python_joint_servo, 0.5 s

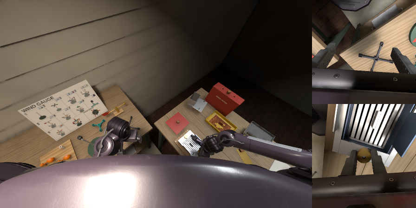R joints 22 68 -78 108 -42 -34 -131, 246 -291 70, -1 0 -100, 89 -46 -1, 27. L joints -31 9 -16 135 -5 -103 23, 270 148 234, 0 0 -100, 0 100 0, 110. Torso joints 946. Base. Camera 123 -1 843, 54 1 -84, 1 -100 0
right.servo_j([0.390, 1.188, -1.363, 1.889, -0.734, -0.601, -2.282])
right.gripper.move(0.027)
left.servo_j([-0.546, 0.149, -0.279, 2.359, -0.092, -1.796, 0.404])
left.gripper.move(0.110)
torso.move(0.946)
base.move(0.000, 0.000, 0.000)

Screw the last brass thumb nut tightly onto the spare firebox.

right.servo_j([0.286, 1.181, -1.240, 1.890, -0.754, -0.620, -1.122])
right.gripper.move(0.016)
left.servo_j([-0.547, 0.149, -0.278, 2.360, -0.092, -1.797, 0.403])
